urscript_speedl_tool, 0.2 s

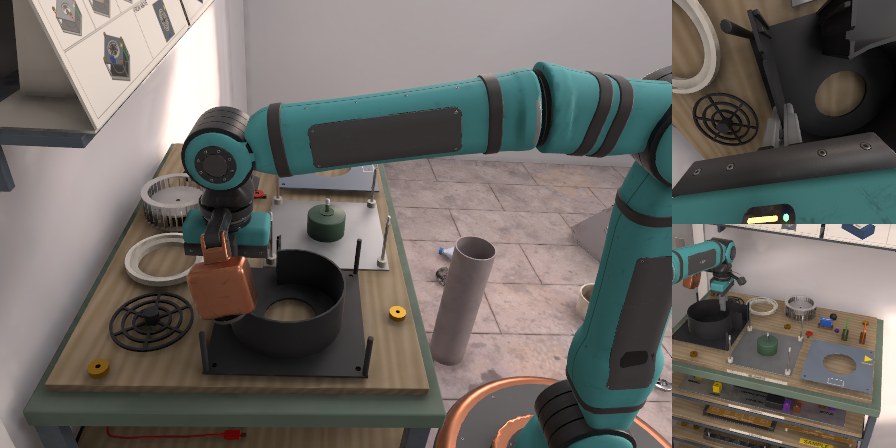R -121 493 547, 0 100 0, 100 0 3, 3. Camera 560, 4 56 83, 100 -7 0

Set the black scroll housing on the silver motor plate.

speedl(in_tool([-0.012, 0.030, -0.202, 0.00, 0.00, 0.00]), a=5)
rq_move(255)
